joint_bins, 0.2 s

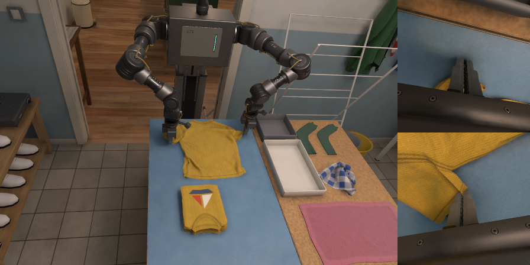R joints 91 18 -123 97 -57 -3 78, 497 -163 839, -1 0 -100, 100 1 -1, 2. L joints 91 36 -125 115 -58 -13 75, 428 268 839, 0 0 -100, 100 0 0, 4. Torso joints 778. Base. Camera 1522 -244 1889, -71 16 -68, 11 99 11

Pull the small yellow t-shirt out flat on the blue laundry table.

128 128 128 128 128 128 128 55 128 128 128 128 128 128 128 55 128 128 128 128
